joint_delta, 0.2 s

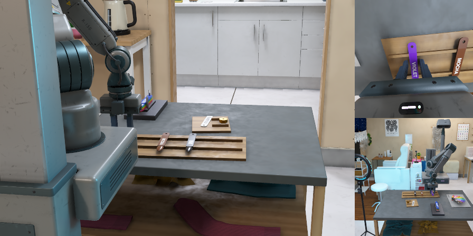R joints -41 49 -51 136 79 36 103, 399 -21 27, 0 -1 -100, 4 -100 1, 31. Torso joints 566. Base. Camera -912 -427 508, 94 17 -30, 18 -98 -2

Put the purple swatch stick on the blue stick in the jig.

R504498503502508499490481 B500500500
